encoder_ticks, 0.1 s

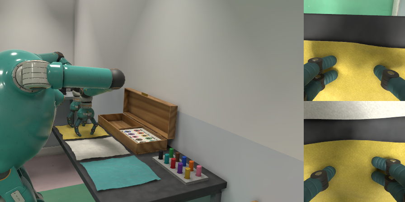R joints 101 23 -94 106 -97 70 107, 323 58 17, -1 1 -100, -100 2 1, 51, tips 0 -36 146, 12 32 146, -12 32 147. L joints 90 76 -98 133 -106 64 79, 323 231 17, -1 0 -100, 100 -2 -1, 52, tips 0 36 145, 12 -33 147, -12 -32 147. Torso joints 459. Base. Camera -88 -1377 508, 49 85 -19, 87 -48 6
3202,2309,982,3257,943,2847,3263,51,0,-36,146,12,32,146,-12,32,147,3066,2910,928,3564,845,2775,2942,52,0,36,145,12,-33,147,-12,-32,147,459,0,0,2048

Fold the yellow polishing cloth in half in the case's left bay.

3200,2308,980,3254,944,2846,3259,35,0,-35,146,12,26,146,-12,27,147,3065,2909,927,3561,843,2773,2941,37,0,37,145,12,-27,147,-12,-26,147,459,0,0,2048
